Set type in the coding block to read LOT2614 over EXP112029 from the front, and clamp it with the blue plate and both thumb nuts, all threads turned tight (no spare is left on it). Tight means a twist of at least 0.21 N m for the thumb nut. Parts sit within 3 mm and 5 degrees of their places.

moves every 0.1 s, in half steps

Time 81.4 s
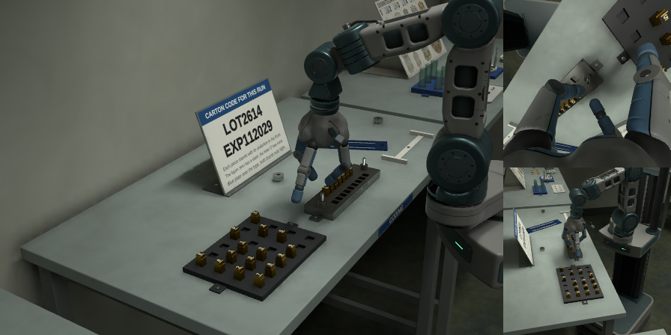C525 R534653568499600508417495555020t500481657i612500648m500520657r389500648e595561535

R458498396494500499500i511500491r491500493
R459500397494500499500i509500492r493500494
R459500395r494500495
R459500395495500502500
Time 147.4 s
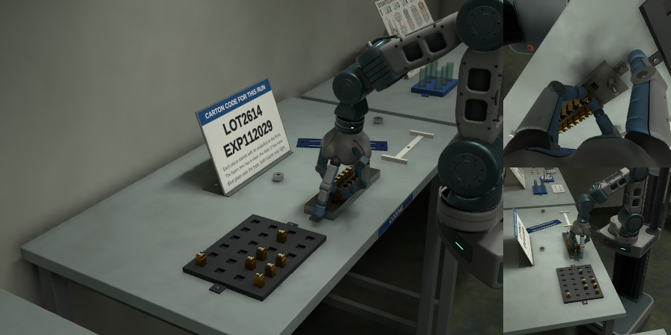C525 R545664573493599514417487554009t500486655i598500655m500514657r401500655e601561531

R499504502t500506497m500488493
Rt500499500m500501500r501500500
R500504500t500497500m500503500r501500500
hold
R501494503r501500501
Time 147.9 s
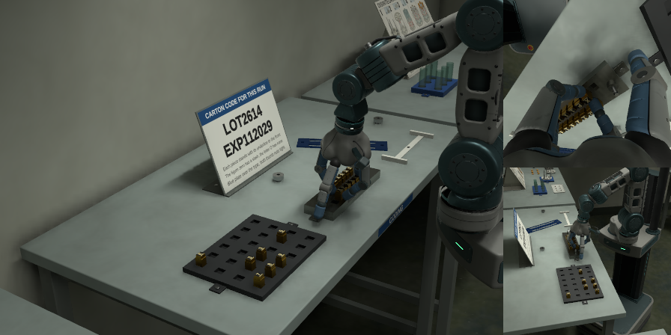C525 R545664573494599515417487554015t500483656i598500655m500517657r400500655e601561531

R500480500r502500501
R493458496t500501500r501500501
R484444488t500499501i512500494m500502500r489500494
R456456467496500498500t500498501i515500491m500503500r483500490
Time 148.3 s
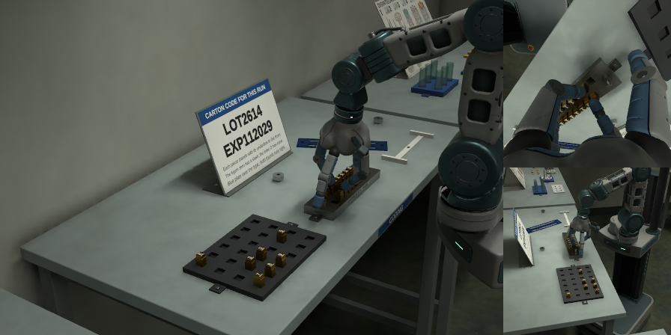C525 R544656572493599514417487554016t500483656i600500655m500517657r400500655e604561529

R430478447495500497500t500497501i515500491r485500491
R416494436495500497500t500498501i514500490r487500491e448504510
R414500430496500498500i511500492r490500492e440510504
R417500430496500500500i509500493
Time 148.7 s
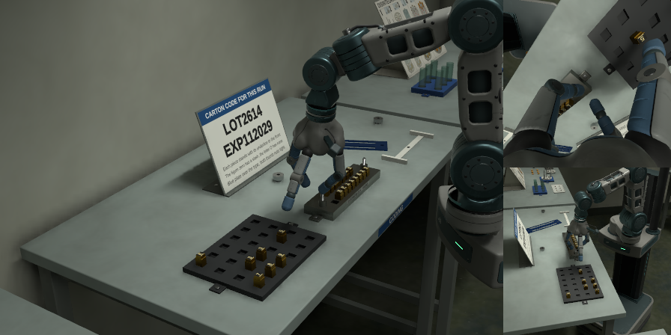C525 R528653560495599511417490554021t500480657i617500644m500520657r383500644e594562531

R413502432494500499500i506500495r494500495
R414502435494500499500r496500496
R414500435494500499500i502500498
R414500435494500499500
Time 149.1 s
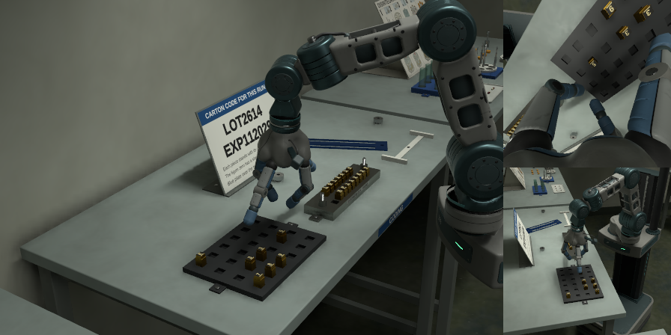C525 R510653545497600507417494555021t500480657i623500639m500520657r377500639e580566531

R412500434i501500499
R413502432496498500500
R415500433494500499500
R414500435494500499500
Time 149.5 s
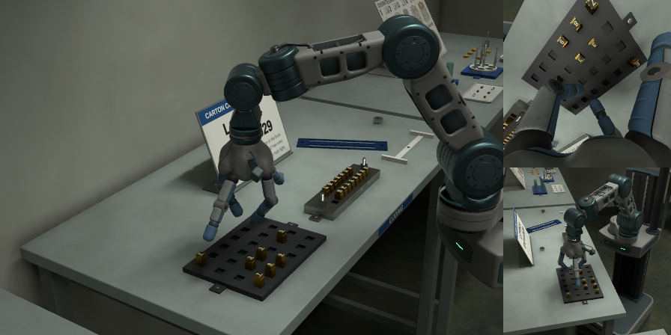C525 R492653530499600504417497555021t500480657i624500638m500520657r376500638e563573529

R413502437494500499500
R418512437494500499500
R426524443
R451544464496500500500t500499500
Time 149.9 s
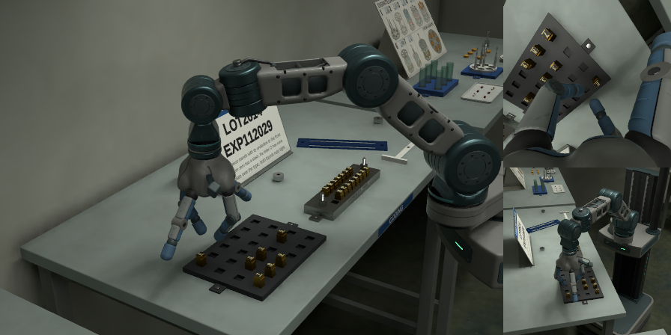C525 R475656517501600501417500555021t500480657i624500638m500520657r376500638e546586527

R477558484
R492550498e493520496
R497532501
R499516502
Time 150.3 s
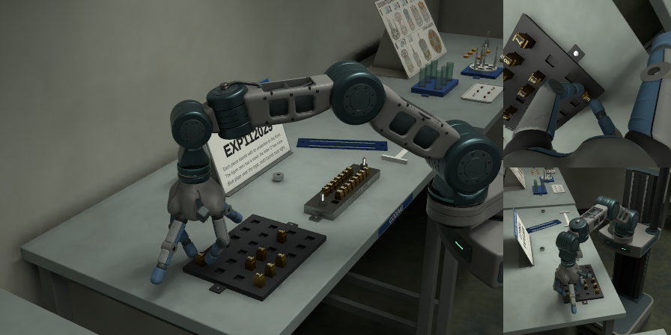C525 R472666514501600500417501555022t500479657i624500638m500520657r376500638e542591526

hold
hold
hold
hold
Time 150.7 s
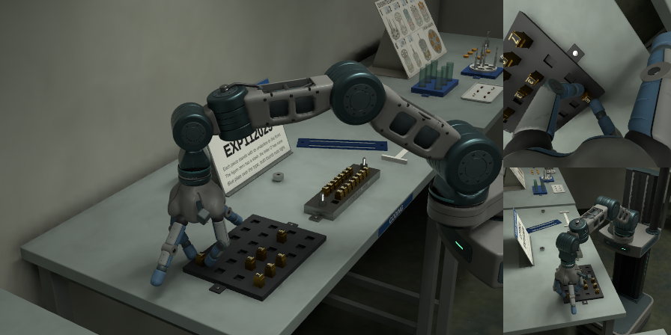C525 R472666515500600500417500555022t500479657i624500638m500520657r376500638e542591526

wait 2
Rt500505500m500496500
R501500498
Rt500505500
Rt500505500m500496500
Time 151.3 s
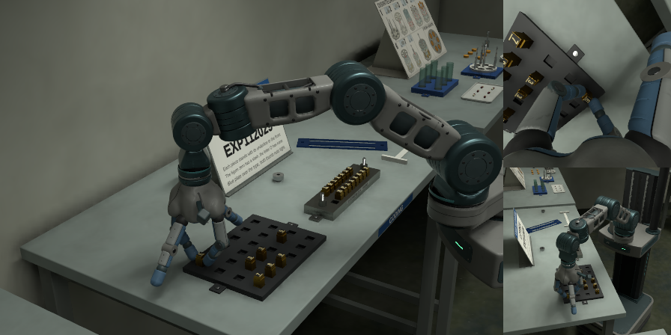C525 R472666515500600500417500555015t500484657i624500638m500517657r376500638e542591526

R500498500t500501500m500501500
R500494500t500510494i497500503m500484491r501500501
R500484500t500520486i493500506m500468478r504500504
R500468500t500527480m500459467r507500506
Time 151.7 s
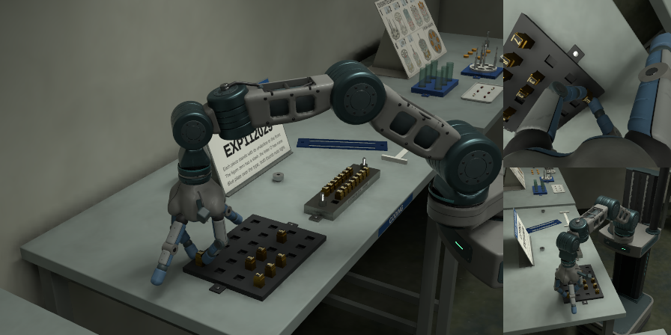C525 R472665514500600500417500555010t500487656i622500640m500516656r377500639e543591526

R501448503t500525482i493500506m500460468r507500506
R507434508t500524484i493500505r507500506
R537442529504500502500i493500505r507500505
R566460551505500503500i493500505r507500505
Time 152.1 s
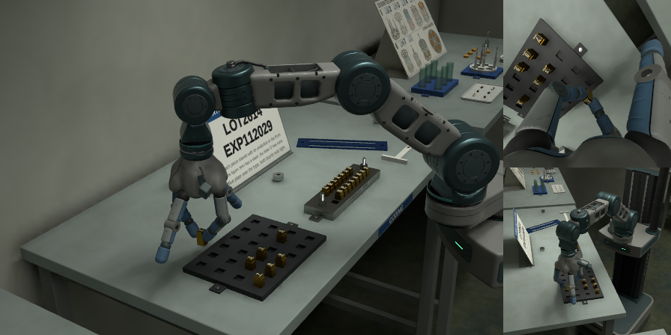C525 R475654517500600501417499555009t500488655i613500647m500516656r385500646e547585527

R589480564508500502500i493500505r506500504
R592494570508500502500i493500505r507500504
R592500570508500502500
R595500570509500500500r506500504
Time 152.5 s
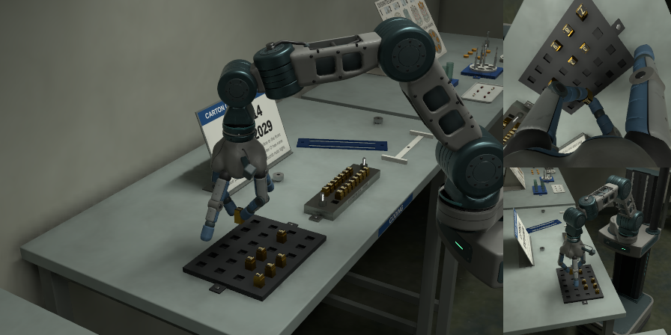C525 R493651531497600505417495555009t500488655i606500652m500516656r393500651e566572529

R594500571509500500500i500500499r507500504
R594502571509500500500
R594500571508500502500t500523485i500500499r502500501
R594500571508500502500i495500503r501500500
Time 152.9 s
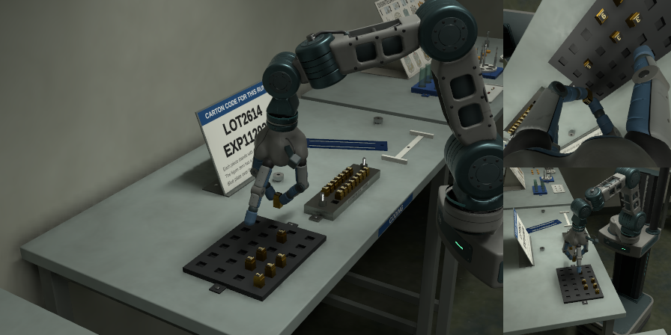C525 R513651546495599510417491555009t500488655i605500652m500515656r399500655e584564530

R592500570509500500500i492500504r501500500
R592500570509500500500
R592502570509500500500i496500502r503500501
R590508567508502502500
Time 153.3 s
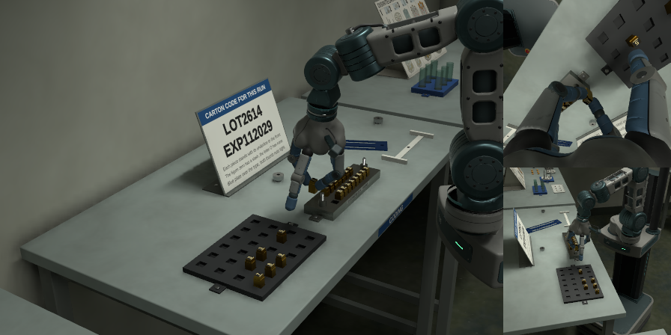C525 R532651561494599516417486554009t500487655i598500655m500515656r401500655e600561529

R570530553506502501500
R546548534504500500500
R521548517
R506534505i499500500m500460467
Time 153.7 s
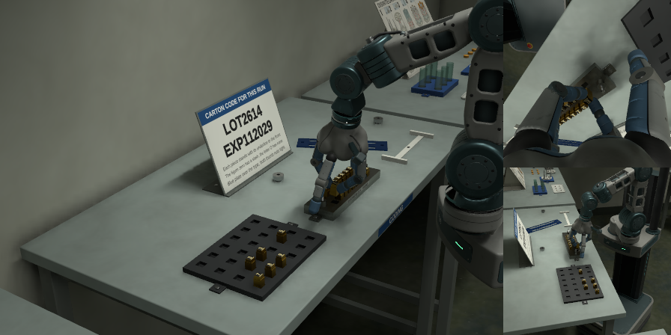C525 R542659569493598519417484553009t500487655i598500656m500515656r403500656e604561529

R502518501
hold
hold
hold
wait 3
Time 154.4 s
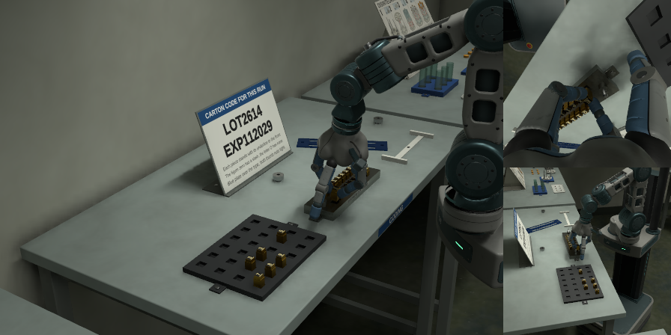C525 R543661569493598519417484553009t500487655i597500656m500515656r403500656e603561529

R500506500504500502500
R501510498505500503500
R502508496
R500504496
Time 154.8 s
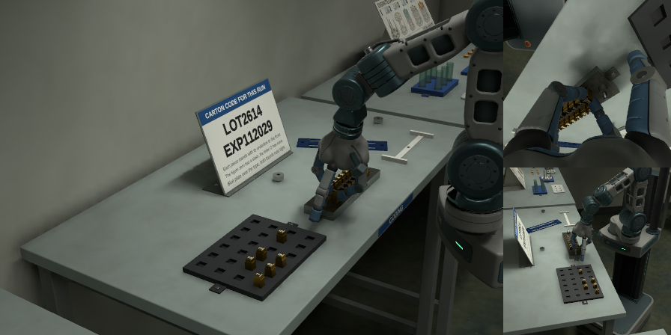C525 R543663569492597521417482553009t500487655i597500656m500515656r403500656e603561529

R500502496
R502500496498500499500
R500502500492500498500t500522486m500459466
R498504504487500496500
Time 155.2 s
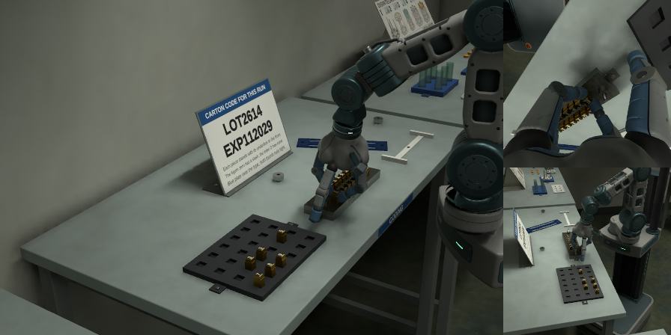C525 R543663569493598518417484554009t500487655i597500656m500515656r403500656e602561529

R496504507485500490500
R496504507488500488500
R496504504493500492500
hold
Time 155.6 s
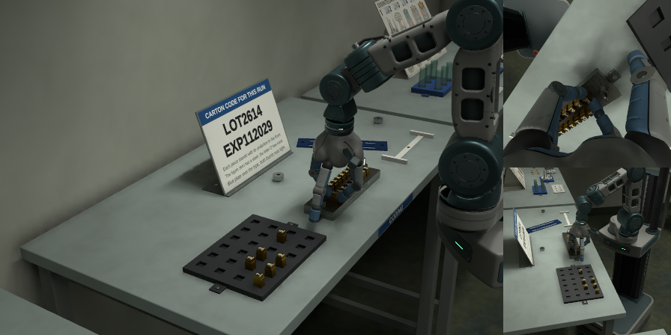C525 R542664569500599511417494555009t500487655i597500656m500515656r402500655e597561533

hold
Rt500518489m500468476
R499504502t500506497m500488494
Rt500499500m500501500r501500500
Rt500498500m500503500r501500500
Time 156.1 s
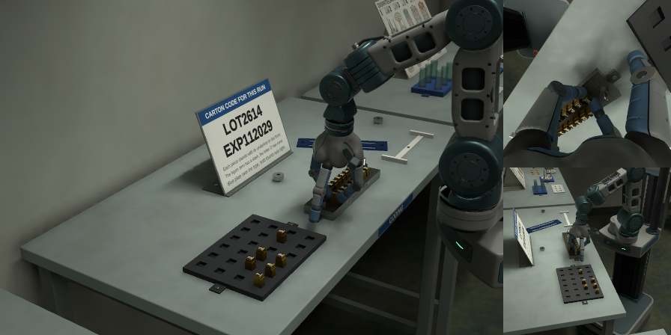C525 R542664569500599511417493555012t500486656i597500656m500516657r401500655e596561533

R500494500r501500500
R500480500
R500458500m500499500
R500442500t500497501i512500494m500501501r488500494
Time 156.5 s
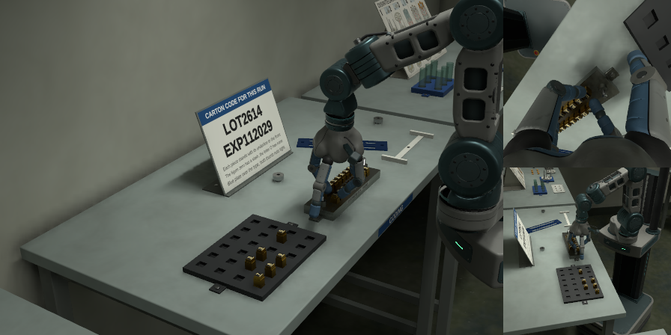C525 R542660569499599511417493555015t500485656i597500656m500518656r402500655e599561532

R500450500t500496501i518500490r485500492
R500466500m500502501r480500488
R499484502t500498501i514500490r487500491
Rt500499501i511500491r489500492
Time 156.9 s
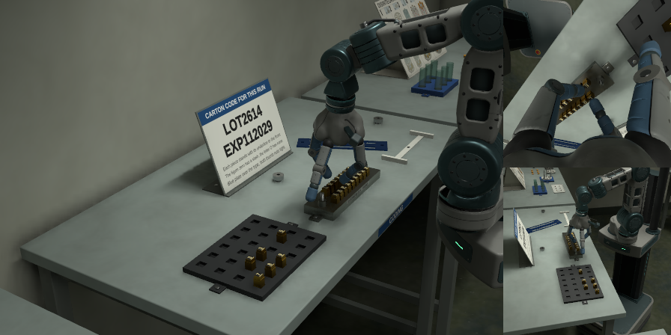C525 R542652569499599511416493555020t500481657i614500646m500519657r384500645e602561530

R500500500t500499501i509500492m500501500r492500494
Ri506500495
Rr497500497
hold
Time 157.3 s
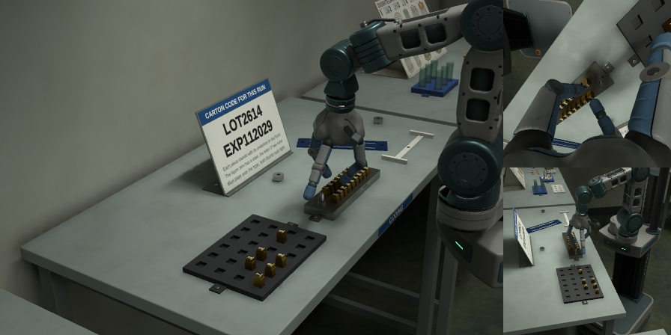C525 R542652569499599511416493555021t500480658i624500638m500520657r376500639e602561530

Ri501500499
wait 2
Rt500496501i499500501m500504501r501500501
Rt500479506i492500507m500521506r508500507
Rt500453506i481500514m500548506r519500513
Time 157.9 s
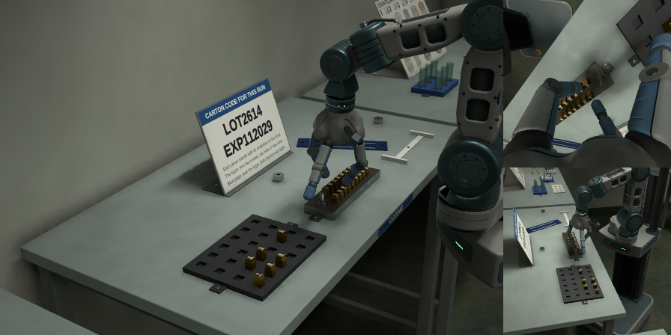C525 R542652569499599511416493555043t500468661i621500641m500530661r380500641e602561530

Rt500443502i473500517m500564501r526500517
Rt500447494i476500514m500556495r524500513
hold
hold
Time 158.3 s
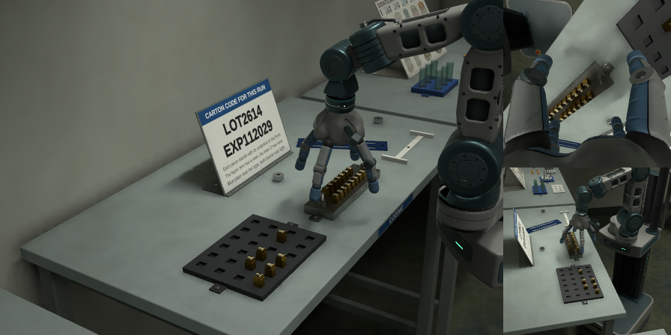C525 R542652569499599511416493555161t500409658i596500657m500590659r405500656e602561530

hold
Rr501500501
R501500507t500512500i487500500m500489500r513500501
R503500517t500512500m500489500
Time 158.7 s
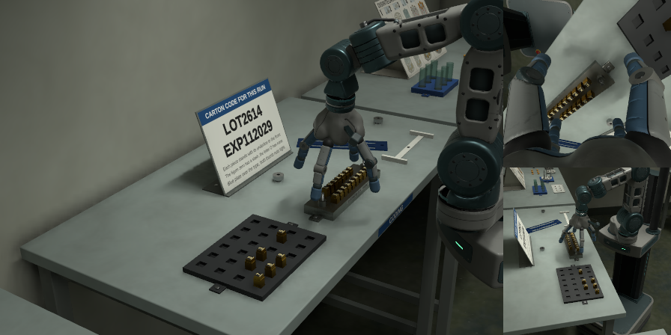C525 R542652570499599511416493555156t500413658i589500658m500588658r412500658e602561530

R506502537500502500500t500511500m500489500r512500500
R510502561498508499500t500510499i490500499m500491499r510500499
R514502585496512500500t500511500i489500500m500490500r510500500
R517504605496514500500t500511500i488500500m500490500r511500500
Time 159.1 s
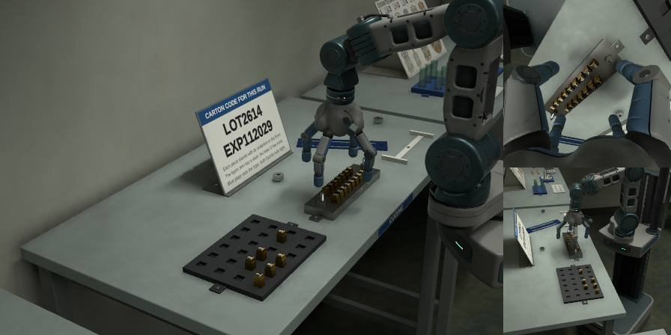C525 R545652584500600509420495560130t500427658i575500658m500576658r425500658e597561534

R518504612497514501500t500512500i488500500m500489500r511500500
R520504613497514501500t500511500i488500500m500490500r511500500
R520504613497514501500t500511500i488500500m500490500r511500500
R520504613496516500500t500512500i488500500m500490500r511500500e459512573
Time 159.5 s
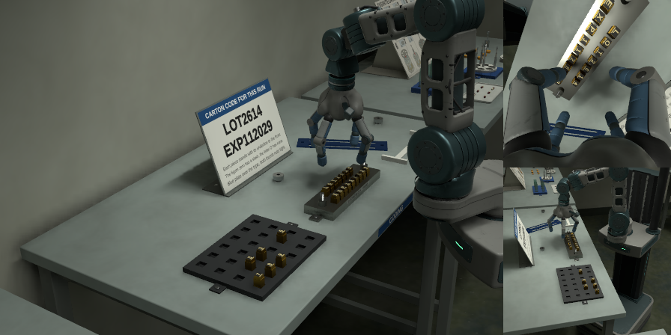C525 R549653608500600506427496568105t500440658i562500658m500564658r437500658e588561547

R520504613496516500500t500505500i488500500m500489500r511500500
R521506611497514501500t500505500i495500500m500489500r509500500
R517504614497514501500t500503500i495500500m500496500r505500500
R517504614497514501500m500495500r504500500
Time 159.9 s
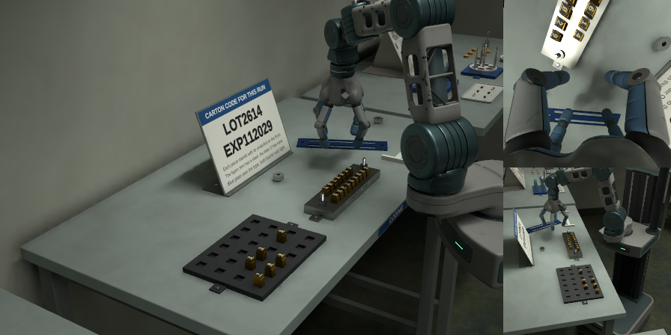C525 R553654632501600502434499575089t500447658i553500658m500555658r447500658e581565566

R519504605497514501500t500505499i491500499m500493499r508500499
R516504593497512501500t500501500i499500500m500497500r502500500
R514504572499510502500
R508502546500506500500m500501500
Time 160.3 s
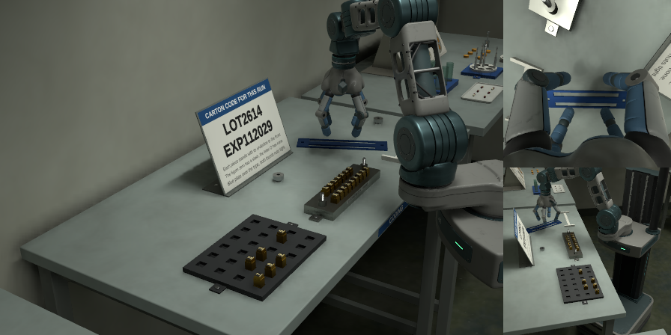C525 R556655650500600500441500581083t500449658i551500657m500551658r450500658e578568584

R504500524500504500500r498500500
R500500509
hold
hold
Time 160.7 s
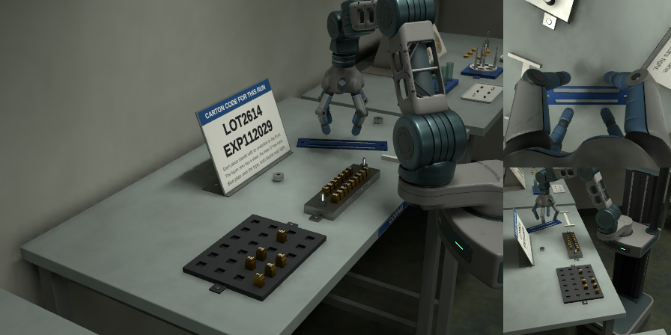C525 R556655652500600500442500581084t500449658i551500658m500551658r449500658e577569587

hold
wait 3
R502506505
R504514515
R505528527
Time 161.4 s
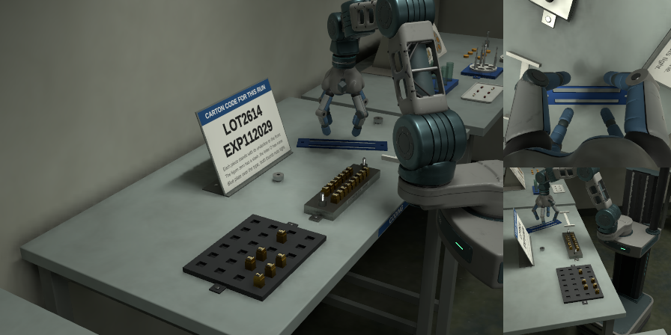C525 R556656653500600500442500581084t500449658i552500658m500551658r448500658e577570588

R506538537
R508542538
R505540534
R505532522502500501500
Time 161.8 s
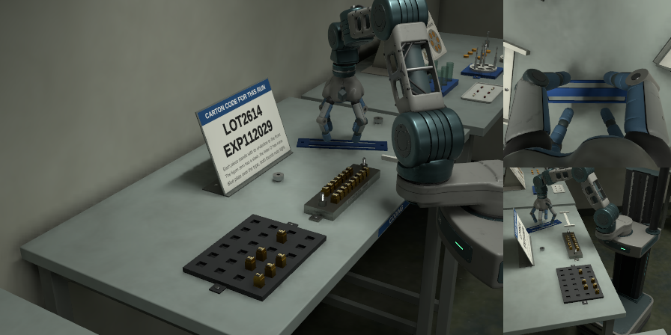C525 R558664661500600499442501581084t500449658i552500658m500551658r448500658e576574596

R503526513
R503522504
R500520500
R500516500
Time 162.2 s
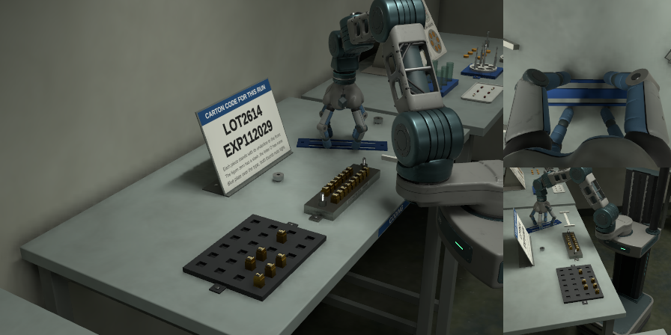C525 R558670663500600500442500581084t500449658i552500658m500551658r448500658e576575599

R500510500
R500506500
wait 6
R500502500
R500498500t500505500i495500500m500495500r505500500
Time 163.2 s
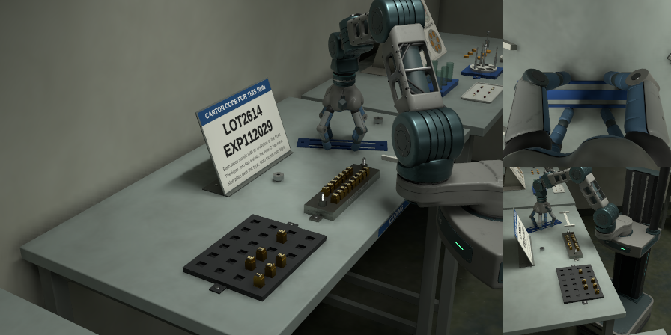C525 R558670662500600500442500581084t500449658i552500658m500551658r448500658e576575599

hold
Rt500505500i495500500m500495500r505500500
Rt500505500i495500500m500495500r505500500
Rt500505500i495500500m500494500r505500500
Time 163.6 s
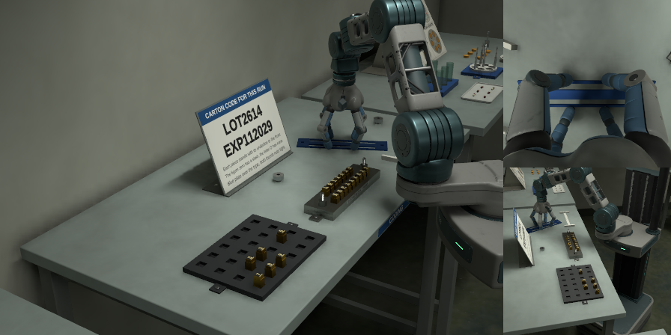C525 R558670662500600500442500581075t500454658i547500658m500547658r453500658e576575599

Rt500505500i495500500r506500500
Rt500506500i495500500m500494500r506500500
Rt500501500i495500500m500499500r501500500
Rt500507498i491500498m500490498r510500498
Rt500519493i473500490m500472490r528500490
Rt500530487i457500479m500456479r544500479
Rt500533486i452500475m500451475r548500475
hold
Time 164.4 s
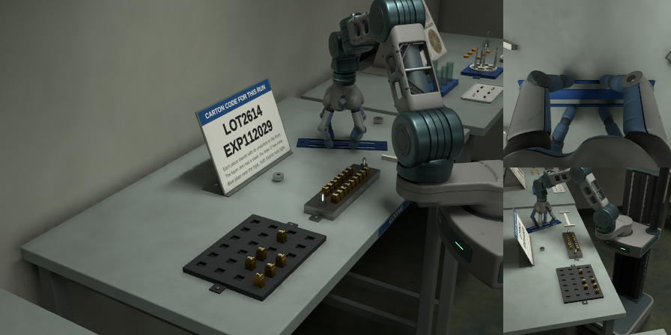C525 R558670663500600500442499581069t500456657i543500658m500544658r456500658e576575599

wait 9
R500496500
R500488500
R500480500
R499474497
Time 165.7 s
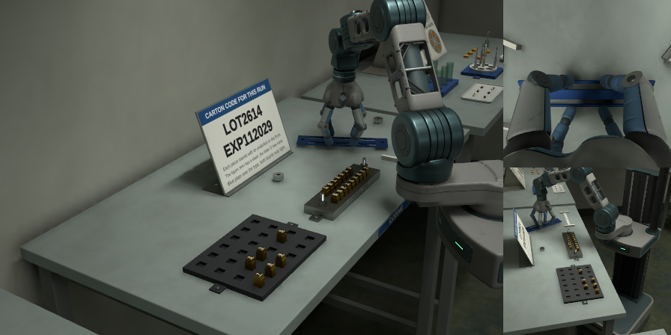C525 R558667662500600500442500581069t500456657i543500658m500544658r456500658e576575598

R499462493
R499450488
R498444477500496500500
R495448464500490500500
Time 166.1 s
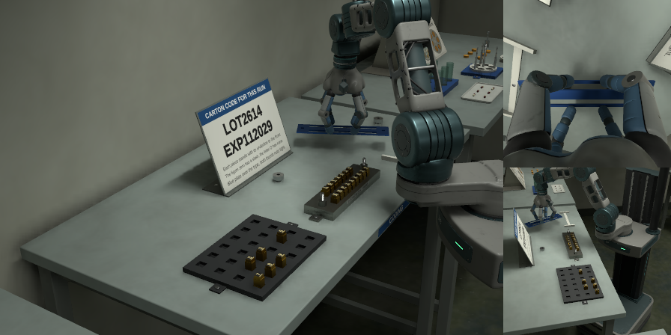C525 R558657659500600500440500580069t500456657i543500658m500544658r456500658e577571593

R494464450500480500500
R492478440498470499500
R494490432498464499500
R492494427500462500500
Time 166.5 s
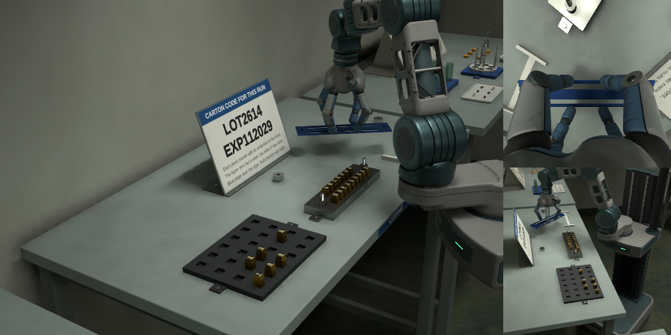C525 R556653646500600500424500565069t500456657i543500658m500544658r456500658e578567582

R491496424500464500500
R490494426498464499500
R492496427498464499500
R492496427498462499500
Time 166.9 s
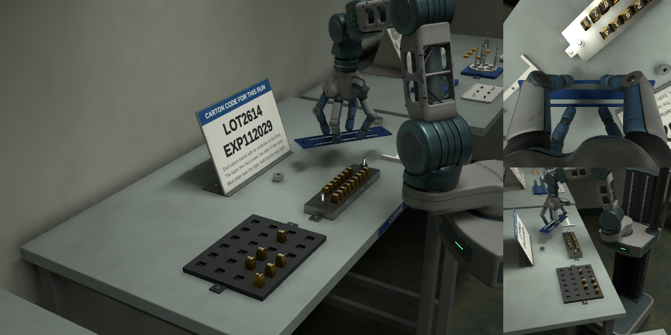C525 R554652630500600500409500542069t500456657i543500658m500544658r456500658e581564568

R493494425500462500500
R492494427500464500500
R492496427498464499500
R490496426499464497500
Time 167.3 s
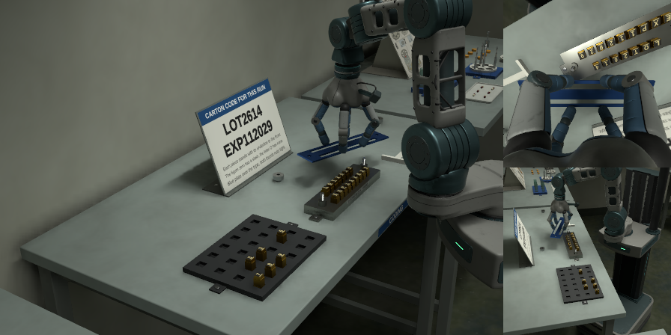C525 R553651614500600500401500516069t500456657i543500658m500544658r456500658e585562556

R490496426500464500500
R492494427500464500500
R494496432498462499500
R492502436498464499500
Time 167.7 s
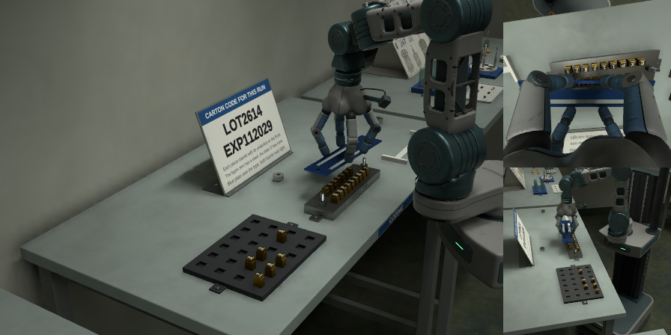C525 R551650599500600500401500488069t500456657i543500658m500544658r456500658e590561545

R493508443500476500500
R495510451500490500500
R497510465498496499500
R496510480
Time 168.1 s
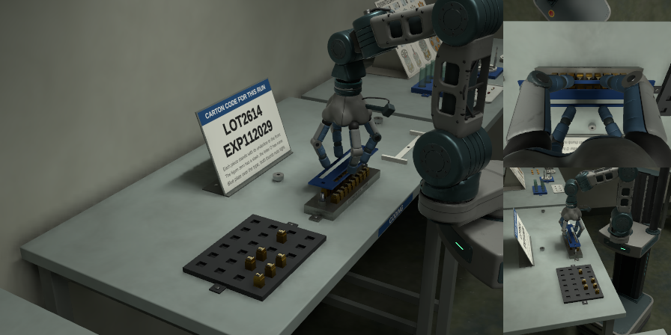C525 R550652590500600500402500480069t500456657i543500658m500544658r456500658e594561539

R497506492
hold
hold
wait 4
R501502498
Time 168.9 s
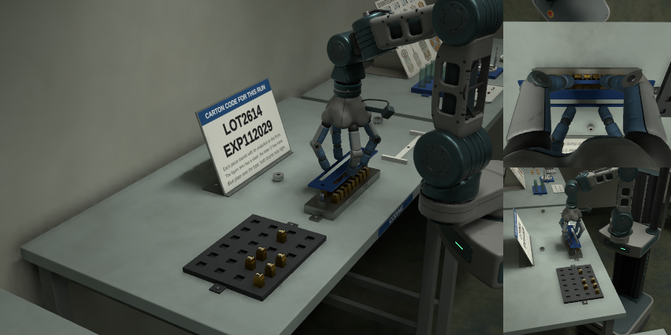C525 R550653589500600500402500480069t500456657i543500658m500544658r456500658e594561539

R501506498501500503500
R503510499
R502512501
R500510500
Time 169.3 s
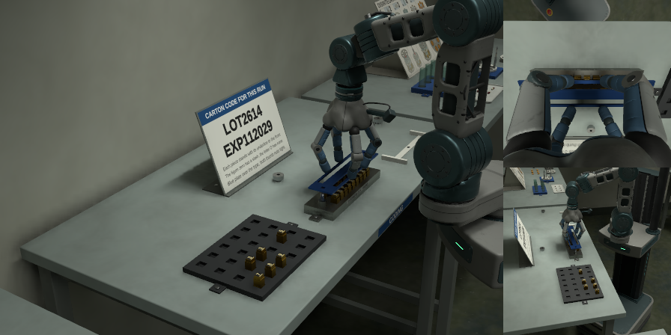C525 R550655589499600500402499480069t500456657i543500658m500544658r456500658e594561539

R500508500
R500506500
R500506500
R500506500
